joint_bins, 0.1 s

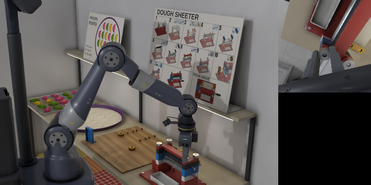R joints 24 39 80 0 61 -168, 504 -196 961, 0 0 -100, 59 81 0, 22. Torso joints 514. Base. Camera -226 -1352 1669, 40 87 -31, 91 -42 0

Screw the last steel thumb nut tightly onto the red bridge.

128 128 128 129 128 149 38 128 128 128 128
